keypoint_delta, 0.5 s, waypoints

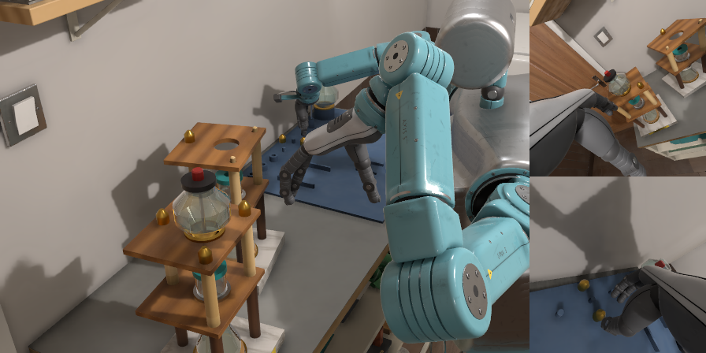R 69 815 1704, 1 100 1, 1 -1 100, 37, tips 15 21 125, 24 72 125, 7 73 125. L 69 477 776, 0 100 0, 99 0 -16, 96, tips 15 12 123, 21 -106 124, 4 -106 125. Base. Camera 878, -3 50 87, 100 6 0

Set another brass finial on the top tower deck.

R501537497495499516495500480t500510500i500491500m500491500 L500500500 B500500500
